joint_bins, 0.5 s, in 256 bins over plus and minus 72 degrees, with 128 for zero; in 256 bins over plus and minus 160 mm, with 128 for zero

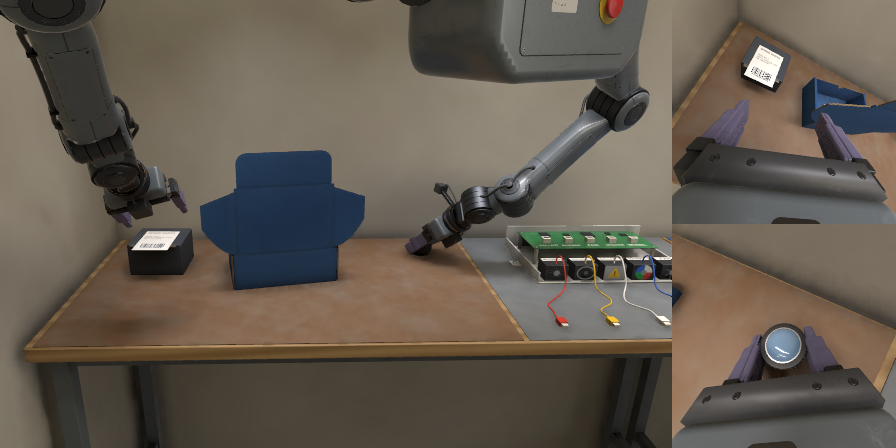R joints 17 49 -84 95 30 -32 -122, 417 -230 21, 73 13 -67, 17 -99 0, 55. L joints 49 84 -93 104 -2 7 -96, 472 398 201, 63 -44 -64, -39 -89 23, 94. Torso joints 629. Base. Camera -525 666 522, 78 -53 -33, -56 -83 1

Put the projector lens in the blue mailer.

130 132 129 137 124 124 127 122 128 128 128 128 128 128 128 255 128 128 128 128
